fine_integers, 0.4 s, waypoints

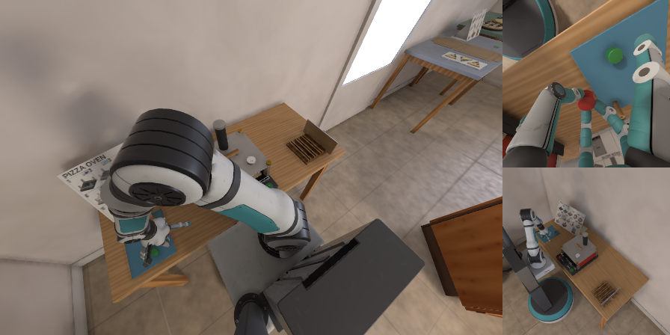R 336 376 97, 18 1 -98, 97 16 18, 23, tips 0 -19 145, 101 -33 138, 12 16 145, -12 16 145, -101 -33 139. Base. Camera 1 152 844, 47 -30 -83, -53 -85 0
33617,37584,9694,19420,22923,1796,2277,0,-1875,14528,10128,-3263,13840,1180,1563,14533,-1159,1608,14513,-10072,-3260,13890,0,0,0

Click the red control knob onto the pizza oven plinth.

33131,28280,15141,19434,22899,1748,794,0,585,12858,9066,-2951,14456,-221,-338,13132,176,-200,13214,-9066,-2950,14454,-1,0,1
